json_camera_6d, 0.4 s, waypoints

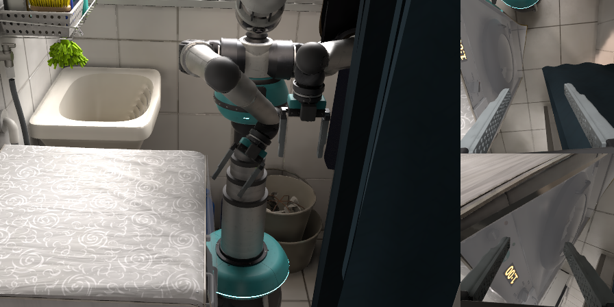R -6 89 1568, -56 83 -5, 81 56 16, 80. L 164 -4 1279, -5 87 49, 100 2 5, 80. Camera 1700, 5 -87 -49
{"right": {"position": [-0.006, 0.089, 1.568], "rotation": [-0.158, -0.052, 0.986, 0.812, 0.561, 0.160], "gripper": 0.080}, "left": {"position": [0.164, -0.004, 1.279], "rotation": [-0.037, -0.491, 0.871, 0.998, 0.022, 0.055], "gripper": 0.080}}

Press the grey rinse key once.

{"right": {"position": [-0.016, 0.089, 1.568], "rotation": [-0.157, -0.056, 0.986, 0.812, 0.561, 0.161], "gripper": 0.080}, "left": {"position": [0.164, -0.004, 1.279], "rotation": [-0.037, -0.491, 0.870, 0.998, 0.022, 0.055], "gripper": 0.080}}
